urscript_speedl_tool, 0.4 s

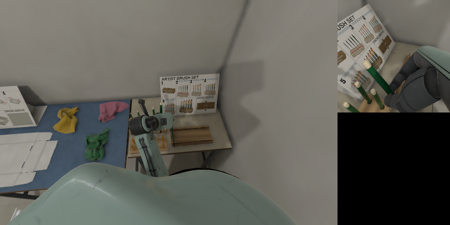R -43 670 443, -23 80 55, 97 16 17, 0, tips 19 43 149, 22 69 150, 8 54 76, -14 52 68. Base. Head 40 54. Camera 1677, 0 81 58, 100 0 0

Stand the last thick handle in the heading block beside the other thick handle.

speedl(in_tool([0.024, -0.047, 0.064, -0.20, 0.63, -0.07]), a=5)
rq_move(255)
set_thumb([0.000, 0.000, 0.000])
set_index([0.000, 0.000, 0.000])
set_middle([0.000, 0.000, 0.000])
set_ring([0.000, 0.000, 0.000])
set_base([0.000, 0.000, 0.000])
set_head([0.00, 0.00])
